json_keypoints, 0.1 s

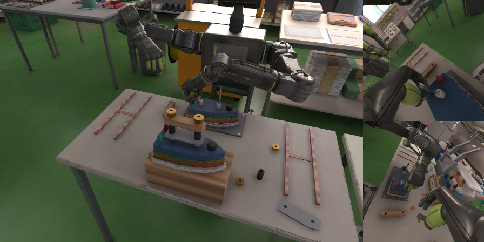R 405 -240 223, -5 2 -100, 40 91 0, 15, tips 15 32 124, 24 62 126, 6 62 125, -9 40 66, -21 39 59. L 386 -91 103, 2 -2 -100, 16 99 -2, 0, tips 15 -37 123, 24 -53 124, 6 -51 121, -9 -41 57, -21 -41 52. Base. Camera 1165 142 667, -72 -26 -64, -34 94 0
{"right": {"points": [410.6, -242.6, 342.6, 398.0, -256.0, 222.7, 412.3, -223.7, 222.8], "thumb": [14.6, 31.7, 124.2], "index": [23.9, 61.9, 125.6], "middle": [6.4, 62.2, 125.0], "ring": [-9.5, 40.0, 65.7], "little": [-21.4, 38.7, 59.3]}, "left": {"points": [383.5, -88.7, 223.3, 387.2, -81.6, 103.2, 384.1, -101.3, 103.6], "thumb": [15.3, -37.3, 123.3], "index": [23.9, -52.9, 123.9], "middle": [6.0, -51.3, 120.9], "ring": [-9.5, -40.6, 57.2], "little": [-21.5, -40.8, 51.7]}, "base": [0.0, 0.0, 0.000]}

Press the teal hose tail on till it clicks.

{"right": {"points": [411.6, -242.5, 342.5, 398.6, -256.1, 222.6, 412.9, -223.7, 222.6], "thumb": [14.7, 31.6, 124.2], "index": [23.9, 61.8, 125.6], "middle": [6.6, 61.7, 125.1], "little": [-21.2, 38.7, 59.4]}, "left": {"points": [383.0, -88.6, 198.1, 385.3, -78.6, 78.1, 382.0, -98.4, 78.1], "thumb": [18.3, -62.2, 113.4], "index": [20.9, -44.0, 119.9], "middle": [5.9, -45.4, 120.1], "ring": [-10.5, -41.4, 56.4], "little": [-21.2, -40.8, 51.6]}, "base": [-0.3, -0.2, 0.000]}
